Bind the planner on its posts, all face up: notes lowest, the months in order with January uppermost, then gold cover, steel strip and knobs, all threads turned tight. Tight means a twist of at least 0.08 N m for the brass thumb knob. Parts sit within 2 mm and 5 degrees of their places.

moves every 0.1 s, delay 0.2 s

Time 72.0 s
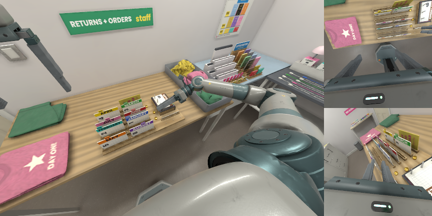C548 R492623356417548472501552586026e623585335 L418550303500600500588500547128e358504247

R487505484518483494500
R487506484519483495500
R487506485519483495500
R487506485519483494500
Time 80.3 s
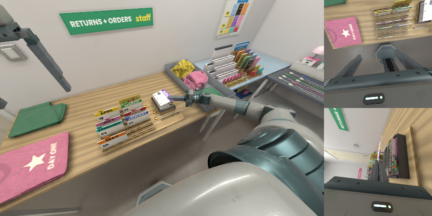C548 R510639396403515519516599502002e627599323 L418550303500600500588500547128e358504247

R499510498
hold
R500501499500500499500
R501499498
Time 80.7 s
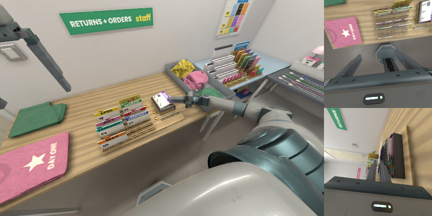C548 R510643396403516519517599503012e626601322 L418550303500600500588500547128e358504247

R504498493e504494500
R509497485e510491494
R516496475e518487486
R521494467501499500503e523483481
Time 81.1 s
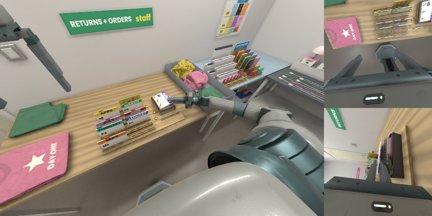C548 R510644396403517519518598503012e626601322 L418550303500600500588500547128e358504247

R520490466503497500500
R514485469507494499504
R505479477511490497500
R497474484515486495504
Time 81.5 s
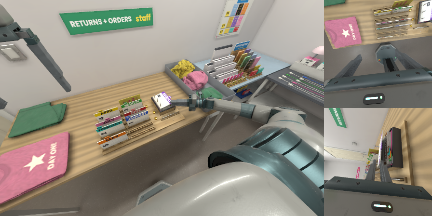C548 R516642388403517518518598504015e632595317 L418550303500600500588500547128e358504247

R492471488518484495500
R490471490519483494503
R482474488519483495500
R472476485519483494500
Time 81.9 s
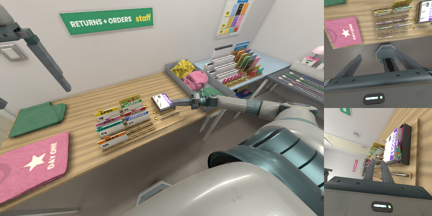C548 R516635382402519508520596520023e635589318 L418550303500600500588500547128e358504247

R456482481519482494500
R443487478519482494500
R435490477519483494500
R431492476519483495500
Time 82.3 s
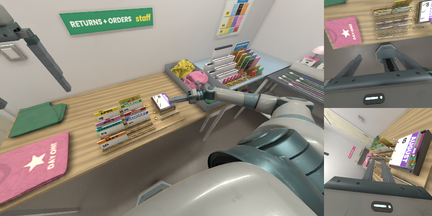C548 R509628378403525494520588544026e632587324 L418550303500600500588500547128e358504247

R431491476519483495500
R430492476519483494500
R431492476519483494500
R431492477519483494500
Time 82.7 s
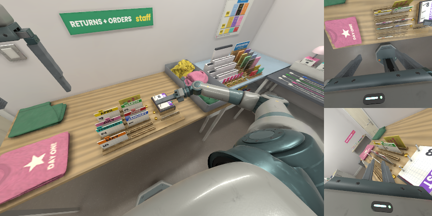C548 R488625370407533482514575564026e619593334 L418550303500600500588500547128e358504247

R434493478520483494500
R438495479520484494500
R447498482520484494500
R456501484519484494500
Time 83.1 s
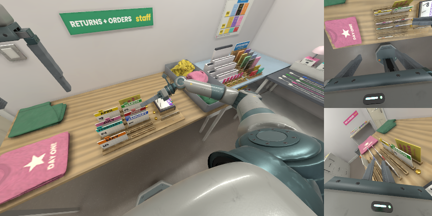C548 R466623363414543472504559580026e601596347 L418550303500600500588500547128e358504247

R463504487519483494500
R467505488519483495500
R468506489519483495500
R469506488519483495500
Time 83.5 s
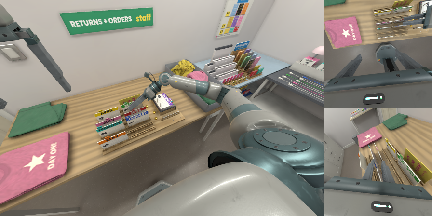C548 R450624358423555468491541591026e583595356 L418550303500600500588500547128e359504247

R469506489519483494500e451486515
R469506489519483494500
R469505490519484494500
R469507490519484495500
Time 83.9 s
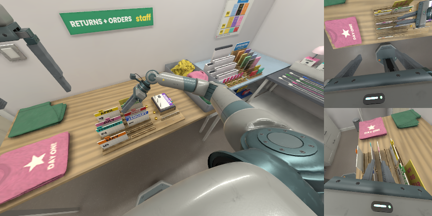C548 R440626354432566467475522594026e568593361 L418550303500600500588500547128e359504246

R471515490516487496500
R474525491512490496500
R482535493
R489539495
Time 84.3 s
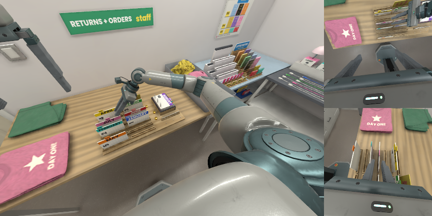C548 R430629351442576470459505591026e552588364 L418550303500600500588500547128e359504247

R496533497501499500500
R499523498
R500511499
hold
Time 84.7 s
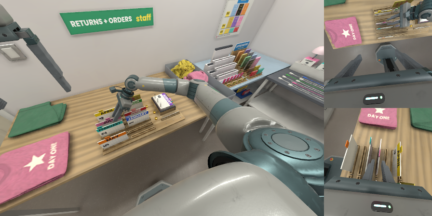C548 R425640350446579472455501589026e546592362 L418550303500600500588500547128e359504246

hold
R501499499500500500474
hold
hold
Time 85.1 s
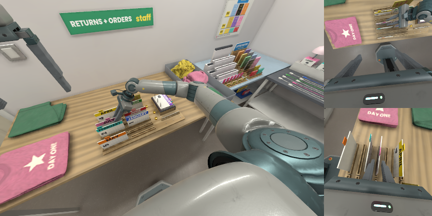C548 R424643350446579472454501589026e546594361 L418550303500600500588500547128e359504246

hold
R501499498
hold
hold
R501492498
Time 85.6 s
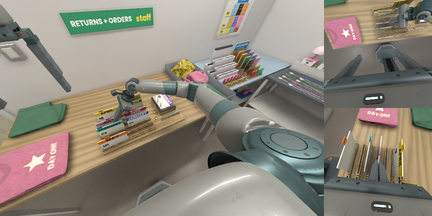C548 R424643350445579472454500589002e546594361 L418550303500600500588500547128e359504246

R501483498
R501465498
R501449498
R502438498498502500500
R502434500497503501500
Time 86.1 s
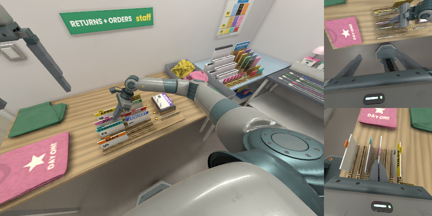C548 R424638349445579472454500589002e546592362 L418550302500600500588500547128e359504246

R503438501492507502500
R505443501488510504500
R508449502484514505500
R513454505483515506500
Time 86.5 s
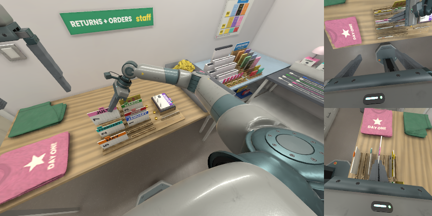C548 R425618350444577471458504591002e546583365 L418550303500600500588500547128e359504247

R526466511482515506500
R540479519483515505500
R553491525483515505500
R560497528483514505500e569511486
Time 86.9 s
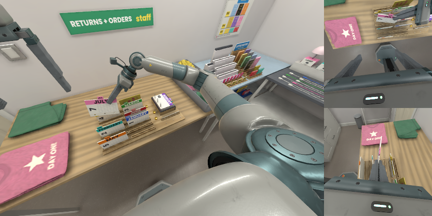C548 R430604352434568467473520594002e553581366 L418550303500600500588500547128e359504246

R563500530483514505500
R564500530484514505500
R563501530484514505500
R563501530484514505500
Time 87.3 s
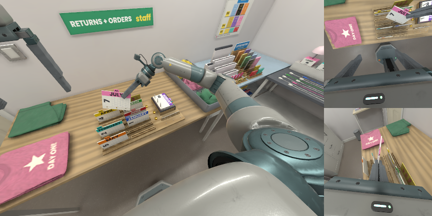C548 R448603361425558467487536592002e575584362 L418550303500600500588500547128e358504246

R563501531484514505500
R563501531483515505500
R559502530483515505500
R553505526483515505500
